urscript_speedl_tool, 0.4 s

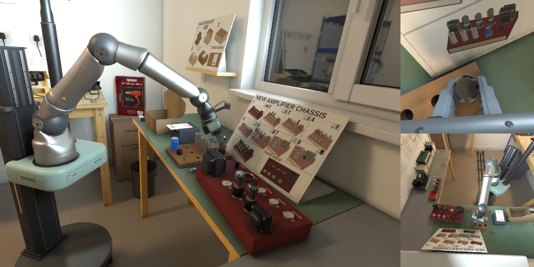R 114 346 875, 49 87 6, 12 0 -99, 27. Base. Camera 411, 2 33 94, 100 -6 0

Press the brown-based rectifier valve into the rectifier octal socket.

speedl(in_tool([0.013, 0.002, -0.026, 0.00, 0.00, 0.00]), a=5)
rq_move(255)
set_base([0.000, 0.000, 0.000])
